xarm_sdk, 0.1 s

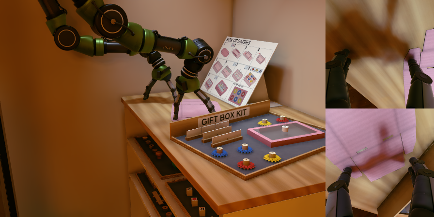R 631 -139 30, 16 -11 -98, 78 -60 19, 126, tips 0 -75 146, 12 74 147, -12 74 147. L 596 174 20, -5 4 -100, 79 -61 -7, 126, tips 0 75 145, 12 -74 147, -12 -74 147. Base. Camera 174 -1280 413, 27 92 -28, 96 -29 -3
right.set_servo_cartesian([631.5, -139.4, 30.1, 168.8, -0.4, 52.3])
right.set_gripper_position(850)
right.move_thumb(0.0, -74.7, 145.6)
right.move_index(11.5, 73.6, 146.7)
right.move_middle(-11.5, 73.6, 146.7)
left.set_servo_cartesian([596.3, 174.0, 19.7, -176.2, -0.2, 52.2])
left.set_gripper_position(850)
left.move_thumb(0.0, 75.1, 145.4)
left.move_index(11.5, -74.1, 146.5)
left.move_middle(-11.5, -74.1, 146.5)
base.move(0.0, 0.0, 0.0)

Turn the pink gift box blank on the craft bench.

right.set_servo_cartesian([627.7, -137.7, 29.6, 168.0, 0.2, 51.6])
right.move_thumb(0.0, -75.7, 145.6)
left.set_servo_cartesian([597.0, 175.8, 19.3, -174.9, -0.1, 51.7])
left.move_thumb(0.0, 75.2, 145.4)
